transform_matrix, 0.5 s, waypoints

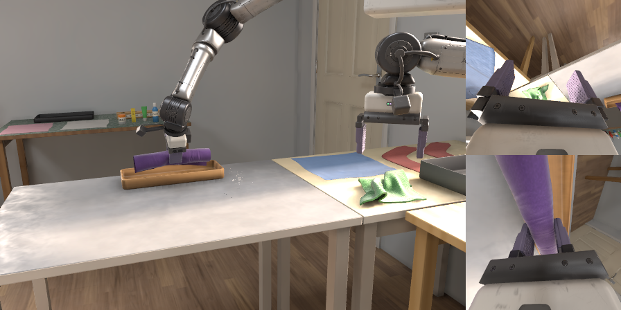R 138 -697 98, -37 -34 -87, -63 -60 50, 37. L 377 -45 226, 0 0 -100, 0 -100 0, 94. Base. Camera 1174 11 409, -87 -42 -25, -43 90 -2
right matrix: 0.686 -0.628 -0.367 0.138 -0.728 -0.596 -0.340 -0.697 -0.005 0.500 -0.866 0.098; gripper: 0.037
left matrix: 1.000 0.000 -0.001 0.377 0.000 -1.000 0.000 -0.045 -0.001 0.000 -1.000 0.226; gripper: 0.094
base: 0.000 0.000 0.000

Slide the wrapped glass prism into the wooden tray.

right matrix: 0.686 -0.628 -0.368 0.138 -0.728 -0.595 -0.341 -0.697 -0.005 0.502 -0.865 0.099; gripper: 0.030
left matrix: 1.000 0.000 0.000 0.377 0.000 -1.000 0.000 -0.045 0.000 0.000 -1.000 0.226
